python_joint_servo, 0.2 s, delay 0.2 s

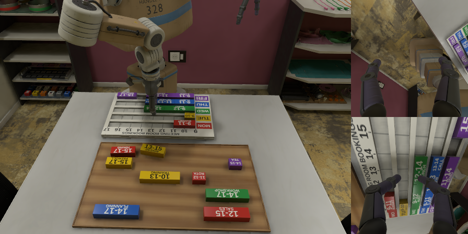R joints 96 44 -116 129 -64 -6 42, 262 -244 59, -8 12 -99, -63 76 15, 37, tips 0 -27 146, 0 26 147. L joints 139 33 -115 117 -75 36 -99, 339 241 292, 0 0 -100, 0 -100 0, 126, tips 0 75 146, 0 -74 147. Torso joints 466. Base. Camera 853 -799 661, -51 59 -63, 75 66 0
right.servo_j([1.677, 0.771, -2.023, 2.257, -1.110, -0.108, 0.727])
right.gripper.move(0.037)
right.move_thumb(0.000, -0.027, 0.146)
right.move_index(0.000, 0.026, 0.147)
left.servo_j([2.425, 0.568, -2.000, 2.046, -1.302, 0.625, -1.728])
left.gripper.move(0.126)
left.move_thumb(0.000, 0.075, 0.146)
left.move_index(0.000, -0.074, 0.147)
torso.move(0.466)
base.move(0.000, 0.000, 0.000)

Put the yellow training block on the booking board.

right.servo_j([1.757, 0.847, -2.074, 1.959, -1.131, 0.038, 0.383])
right.gripper.move(0.038)
right.move_thumb(0.000, -0.028, 0.146)
right.move_index(0.000, 0.027, 0.147)
left.servo_j([2.426, 0.568, -2.000, 2.045, -1.302, 0.626, -1.729])
